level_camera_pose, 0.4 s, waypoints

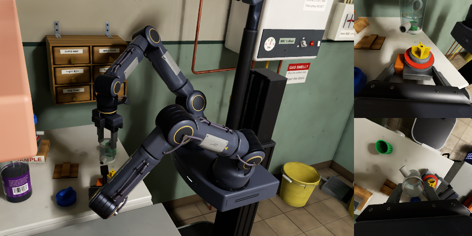R -197 610 979, 0 100 0, 81 0 -59, 56. L -172 746 887, -11 48 87, 99 0 12, 93. Base. Camera 765, 4 44 89, 100 -10 0
R451653495500600500581500441056 L457687472489548587599500512093 B500500500

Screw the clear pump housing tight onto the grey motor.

R452650491500600500599500512047 L457687472490548587599500511083
